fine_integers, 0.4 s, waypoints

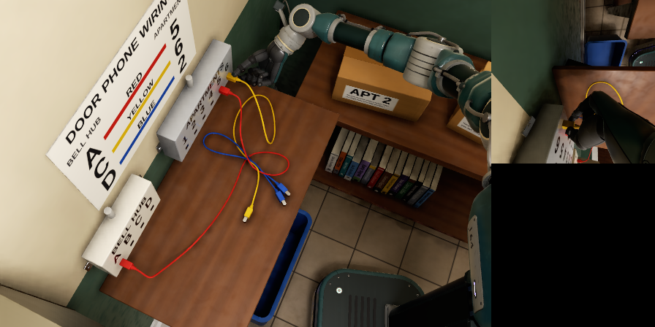R 535 -490 106, 84 54 -2, -9 10 -99, 1, tips 12 36 123, 16 58 126, 6 45 62, -10 43 56, -22 42 51. Base. Camera 413 198 1112, 6 -40 -91, -99 -13 -1
53450,-49025,10574,-13784,8797,-6777,67,1195,3619,12300,1571,5839,12571,648,4532,6241,-1012,4269,5589,-2201,4177,5095,0,0,0

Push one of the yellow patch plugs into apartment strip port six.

53260,-48820,10727,-13721,8718,-6863,0,1743,5979,11318,2105,3088,11300,645,4539,6241,-1059,4201,5632,-2174,4175,5101,29,-5,8
